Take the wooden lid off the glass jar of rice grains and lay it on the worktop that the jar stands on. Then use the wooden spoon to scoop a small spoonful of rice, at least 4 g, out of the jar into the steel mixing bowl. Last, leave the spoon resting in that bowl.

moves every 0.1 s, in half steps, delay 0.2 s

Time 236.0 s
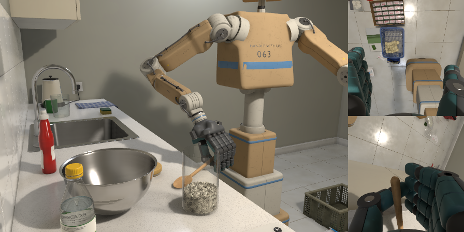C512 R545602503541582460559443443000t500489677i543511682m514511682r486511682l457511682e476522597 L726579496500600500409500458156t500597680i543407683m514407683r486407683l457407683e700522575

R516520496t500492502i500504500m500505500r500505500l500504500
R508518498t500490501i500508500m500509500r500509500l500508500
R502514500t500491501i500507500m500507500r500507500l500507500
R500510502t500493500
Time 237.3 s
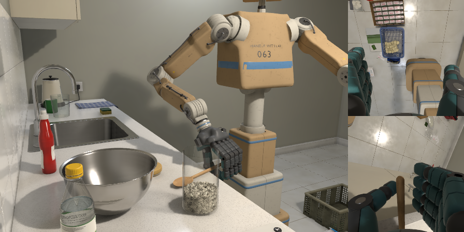C512 R547608502541582460559443443029t500472680i543526683m514526683r486526683l457526683e481527599 L726579496500600500409500458156t500597680i543407683m514407683r486407683l457407683e700522575

R477472514t500501500i500499500m500499500r500499500l500499500
R484476510t500505499i500498500m500498500r500498500l500498500
R489482507t500499501
R495488505t500501500
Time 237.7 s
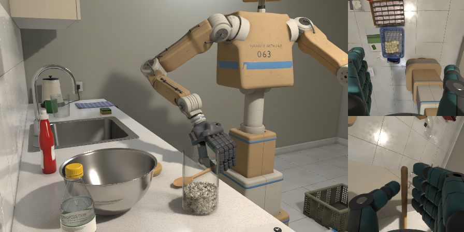C512 R542602504542581459559442444024t500475679i543524683m514524683r486524683l457524683e473517598 L726579496500600500409500458156t500597680i543407683m514407683r486407683l457407683e700522575

Rt500498501
hold
Rt500501500i500498500m500498500r500498500l500498500
Ri500499500m500499500r500499500l500499500
